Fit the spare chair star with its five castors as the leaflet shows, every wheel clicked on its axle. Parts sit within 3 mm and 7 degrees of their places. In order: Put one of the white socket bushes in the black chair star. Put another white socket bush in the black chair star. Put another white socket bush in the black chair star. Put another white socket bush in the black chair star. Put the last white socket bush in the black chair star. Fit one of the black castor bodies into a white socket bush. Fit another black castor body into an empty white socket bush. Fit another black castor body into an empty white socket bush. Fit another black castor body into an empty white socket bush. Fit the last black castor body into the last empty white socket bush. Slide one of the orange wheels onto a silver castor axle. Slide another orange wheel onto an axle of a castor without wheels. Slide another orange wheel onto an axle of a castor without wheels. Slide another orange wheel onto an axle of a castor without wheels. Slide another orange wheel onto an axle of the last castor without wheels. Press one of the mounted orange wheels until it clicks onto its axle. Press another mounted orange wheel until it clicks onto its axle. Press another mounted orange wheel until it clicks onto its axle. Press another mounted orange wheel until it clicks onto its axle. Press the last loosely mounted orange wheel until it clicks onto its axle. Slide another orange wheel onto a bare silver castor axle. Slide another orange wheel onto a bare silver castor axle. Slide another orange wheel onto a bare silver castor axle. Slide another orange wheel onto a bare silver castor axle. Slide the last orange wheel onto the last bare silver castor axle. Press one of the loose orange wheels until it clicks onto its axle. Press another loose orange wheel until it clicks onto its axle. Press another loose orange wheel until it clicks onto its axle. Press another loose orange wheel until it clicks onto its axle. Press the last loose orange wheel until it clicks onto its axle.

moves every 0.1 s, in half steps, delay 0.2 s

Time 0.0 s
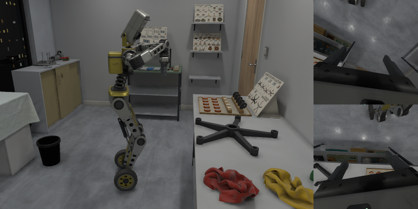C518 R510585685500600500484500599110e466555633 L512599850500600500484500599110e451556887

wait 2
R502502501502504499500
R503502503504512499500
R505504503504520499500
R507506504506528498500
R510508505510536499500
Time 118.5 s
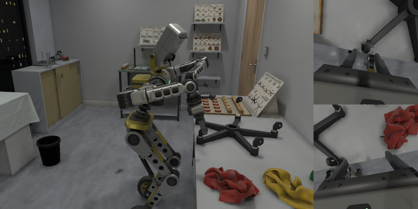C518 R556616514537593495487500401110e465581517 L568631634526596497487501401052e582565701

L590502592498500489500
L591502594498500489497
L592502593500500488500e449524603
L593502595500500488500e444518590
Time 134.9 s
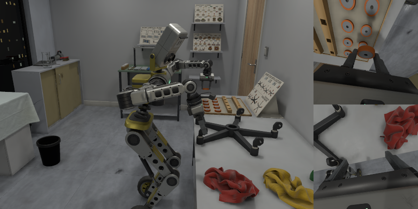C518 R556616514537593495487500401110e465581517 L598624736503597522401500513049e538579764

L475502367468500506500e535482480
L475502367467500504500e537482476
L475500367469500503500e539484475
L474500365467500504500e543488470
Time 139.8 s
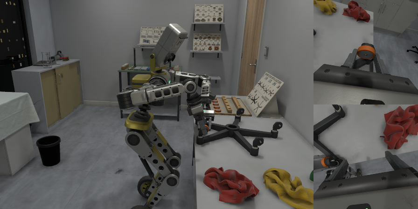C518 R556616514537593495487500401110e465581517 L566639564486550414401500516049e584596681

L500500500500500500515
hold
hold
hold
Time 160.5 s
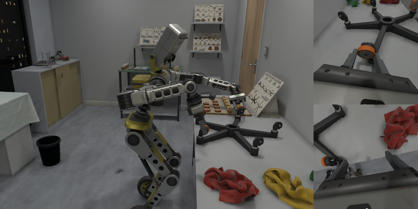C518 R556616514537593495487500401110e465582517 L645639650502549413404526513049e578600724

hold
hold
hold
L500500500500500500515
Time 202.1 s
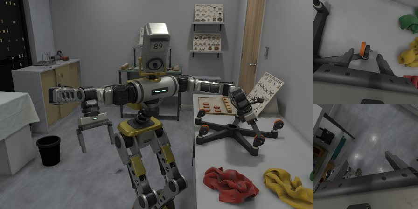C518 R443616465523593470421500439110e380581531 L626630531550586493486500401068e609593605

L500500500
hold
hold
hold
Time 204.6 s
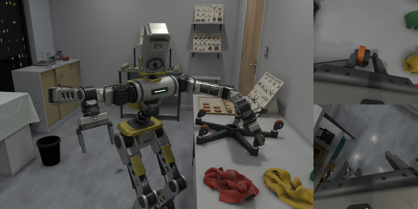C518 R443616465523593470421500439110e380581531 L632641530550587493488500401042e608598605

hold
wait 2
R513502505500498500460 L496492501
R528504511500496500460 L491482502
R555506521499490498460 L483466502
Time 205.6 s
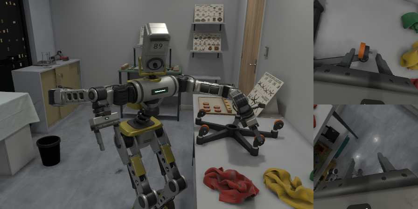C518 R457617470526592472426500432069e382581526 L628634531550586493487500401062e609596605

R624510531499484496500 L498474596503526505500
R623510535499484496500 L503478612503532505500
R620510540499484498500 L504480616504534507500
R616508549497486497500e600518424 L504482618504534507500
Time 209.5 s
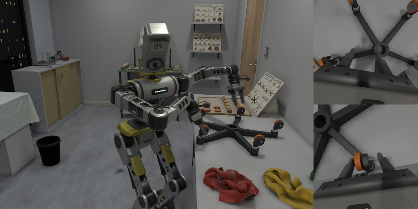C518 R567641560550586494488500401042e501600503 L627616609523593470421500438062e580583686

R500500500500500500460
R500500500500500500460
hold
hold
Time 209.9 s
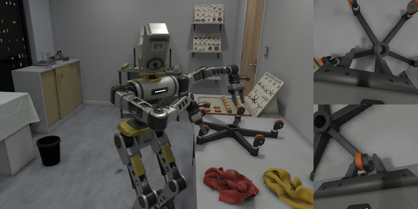C518 R567641560550587494488500401042e500600503 L627616609523593470421500438062e580583686

hold
R500500500500500500520
hold
hold
hold
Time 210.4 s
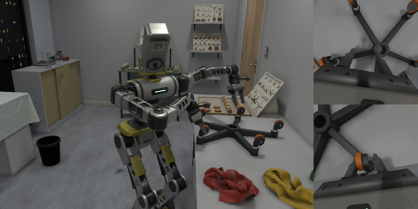C518 R567641560550587494488500401062e501600503 L627616609523593470421500438062e580583686

R496492501
R489482502
R479464501
R475448502
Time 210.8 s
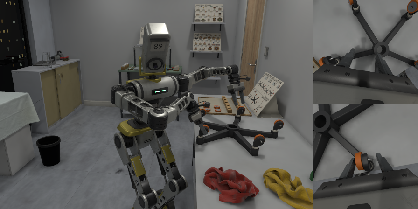C518 R566639560550587494488500401062e500599503 L627616609523593470421500438062e580583686

R477436503
R487434501
R500442500
R508454500
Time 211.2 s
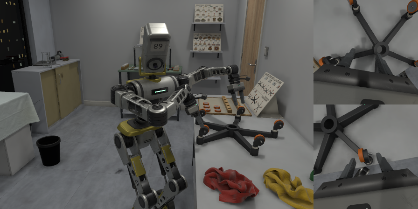C518 R562626561550586494488500401062e500593502 L627616609523593470421500438062e580583686

R511472498
R508488500
R504496499
hold
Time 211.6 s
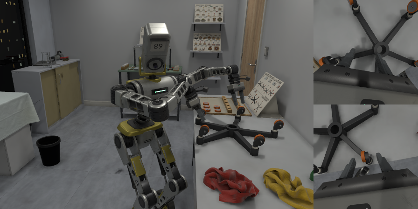C518 R563620561550587494488500401062e501589503 L627616609523593470421500438062e580583686

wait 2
B500500501
B500500506
B500500513
B500500520
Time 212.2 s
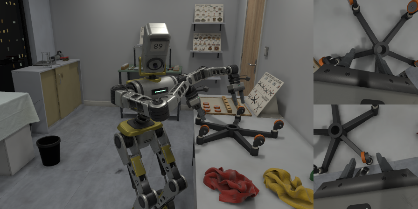C518 R564620561550587494488500401062e502589503 L627616610523593471421500438062e579583687

R500500502 B500500527
B500500534
L499500502 B500500540
B500500546
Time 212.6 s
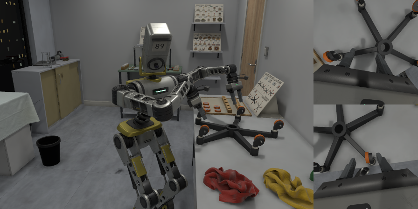C518 R566620565550587497493500400062e507589504 L627616617524593472425500434062e575583691

B500500552
R502500501 B500500558
B500500562
L501500503 B500500567
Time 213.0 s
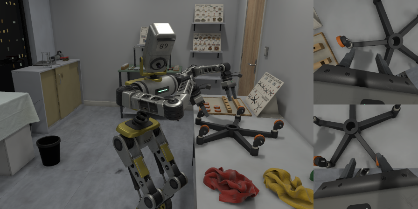C518 R570620576550587504507500400062e520589508 L623616636528593475435500424062e561583702

B500500571
B500500575
B500500578
B500500581
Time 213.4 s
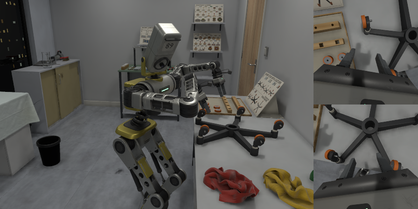C518 R573620596548587515529500404062e543589520 L611616667533593482453500412062e533583718

R499500501 B500500582
B500500584
B500500585
B500500585
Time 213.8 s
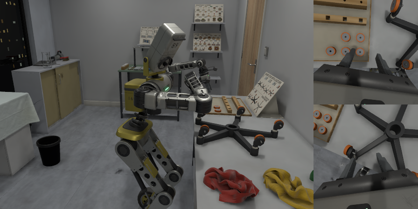C518 R571620617543587526551500414062e561589536 L592616695536593491476500403062e503583726

B500500585
B500500584
B500500583
B500500581
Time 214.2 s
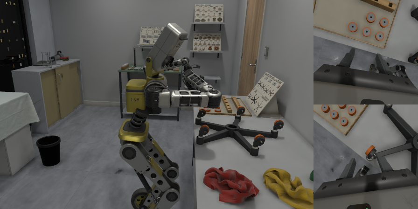C518 R564620638535587536571500430062e574589557 L564616719537593500502500400062e470583726

B500500579
B500500575
B500500571
B500500567
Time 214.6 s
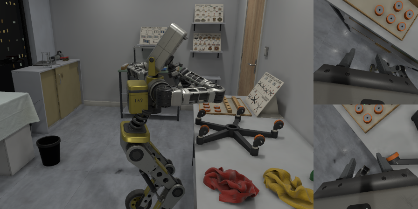C518 R553620656525587543586500449062e582589579 L534616734536593509525500403062e441583719

B500500563
B500500558
B500500553
B500500547
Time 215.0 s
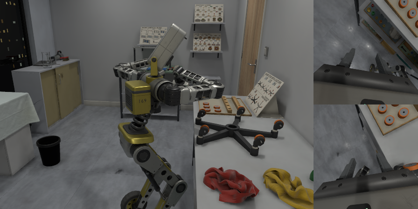C518 R541620668516587547594500467062e584589598 L506616741534593516544500410062e419583708

R502500498 L502500500 B500500541
B500500534
B500500528
B500500521
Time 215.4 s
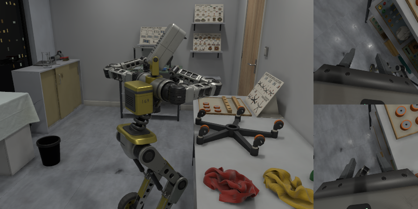C518 R532620674510587549598500479062e584589608 L489616742532593520555500416062e409583701

L500500498 B500500514
L502500498 B500500507
hold
hold
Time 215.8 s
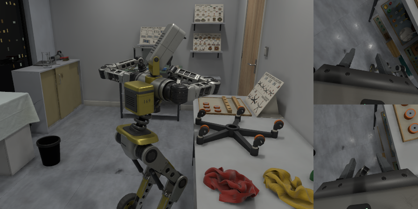C518 R527620677507587550599500486062e584589615 L479616742530593522560500420062e402583696

hold
R500500498500502500506
R506502491500506502500
R515504479497514503500
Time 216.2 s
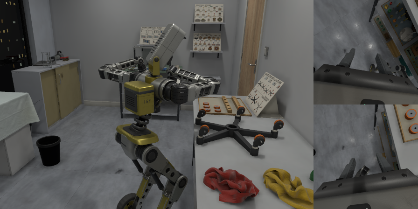C518 R527620677507587550599500486062e584589615 L479616742530593522560500420062e402583696

R531506460494530509500
R544508440491542514500e530494464
R553510425488552516500e541478452
R559512416486560517500e541468441 Le500502500
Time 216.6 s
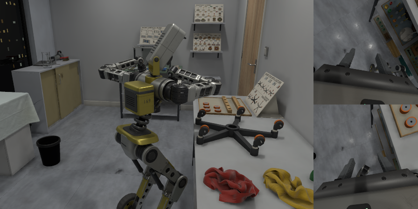C518 R532621671510588546595504470068e588589610 L479616742530593522560500420062e402583696

R561514415486564519500e541466431
R563512417486564519500e539468424
R563512426486562519500
R565512436484562519500
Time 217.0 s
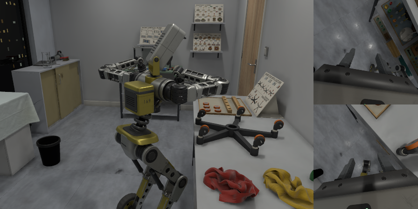C518 R542623656515593534576511436068e595584600 L479616742530593522560500420062e402583696

R568512449484564519500
R568512457486564517500
R568512461486562517500e514498435
R565510465486560517500e512488435
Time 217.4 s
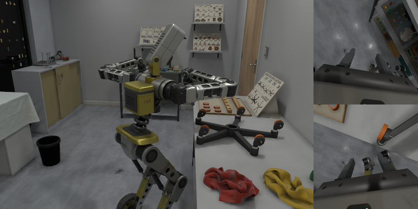C518 R558626641512598515531510406068e602586580 L479616742530593522560500420062e402583696

R557508471488554516500e507494446
R546508477491542512500e505504458
R530508484494528509500e502504474
R516504491495514503500
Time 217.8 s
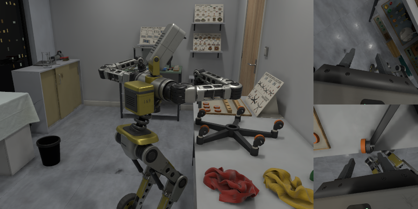C518 R570627634504600504493504400068e604584571 L479616742530593522560500420062e402583696

R507500497498506502500
hold
hold
hold
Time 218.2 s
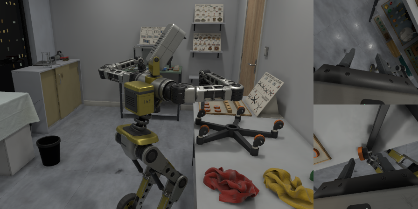C518 R574629632500600500479500402068e604585567 L479616742530593522560500420062e402583696

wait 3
R500506500500498500500
R500516500500496500500
R500530500500494500500
R500540502500492500500
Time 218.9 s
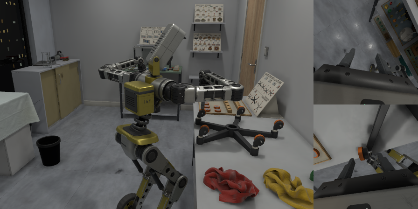C518 R575629632500600500480500402068e604586567 L479616742530593522560500420062e402583696

R500544502500492500500
R500542502500492500500
R500532500500494500500
R500520500500496500460
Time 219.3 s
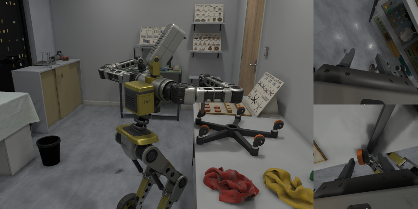C518 R574638632500600500485500401068e604590567 L479616742530593522560500420062e402583696

R500508500500498498460
R500502498500500498460
R500502498500500500460
R500502500500500500460
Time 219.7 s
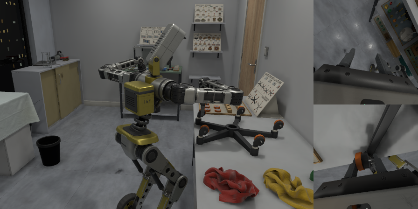C518 R574641632500600500488500401042e604591567 L479616742530593522560500420062e402583696

R500502500500500500460
hold
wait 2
R500502500500500500520
hold
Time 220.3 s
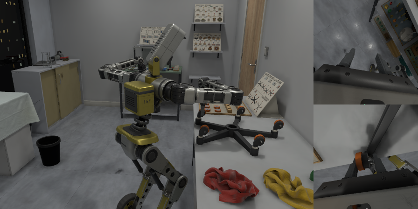C518 R574641632500600500488500401042e604591567 L479616742530593522560500420062e402583696

hold
hold
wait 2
R500490500
R500476500
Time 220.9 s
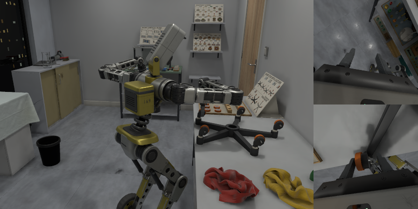C518 R574642632500600500488500401062e604592566 L479616742530593522560500420062e402583696

R500456500
R506444501
R525448505499500496500
R553460511498500489506
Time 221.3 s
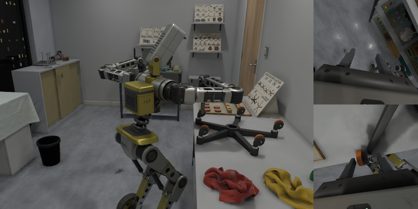C518 R575633632501600500488500401062e604588567 L479616742530593522560500420062e402583696

R588480521498502479500
R617496527498502473500
R633504530496500469500
R638506532495500468500
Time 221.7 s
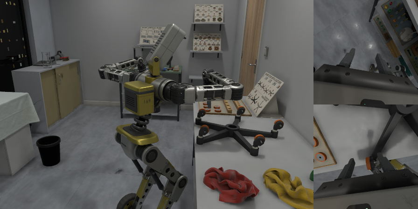C518 R592628636514599498487500401068e604584568 L479616742530593522560500420062e402583696

R640506532495500466500e497486524
R636506531497500467500
R627504529498500469500
R609504525498500473500
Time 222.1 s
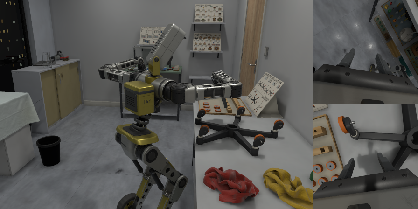C518 R621629643536593495487500401068e603582574 L479616742530593522560500420062e402583696

R580504517498500479500
R549504510499500487500
R523502505
hold
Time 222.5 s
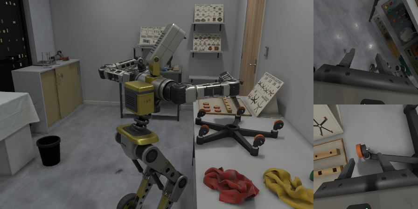C518 R639630646548587493486500401068e602582579 L479616742530593522560500420062e402583696

hold
R500500500500500498500
hold
hold
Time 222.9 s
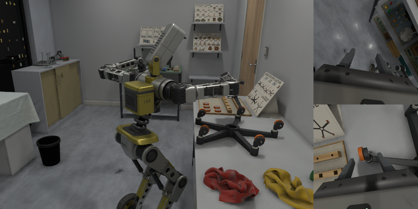C518 R640630647549587493486500401068e602582579 L479616742530593522560500420062e402583696

hold
R502506500
R506514499
R515526499500498500500
R519534496
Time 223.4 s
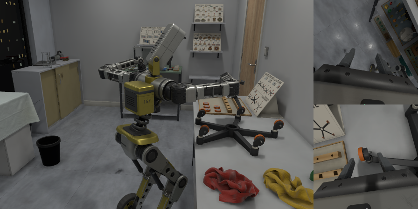C518 R641631647550587493486500401068e602583579 L479616742530593522560500420062e402583696

R522538494
R521536496
R517528497
R511518498500500500460
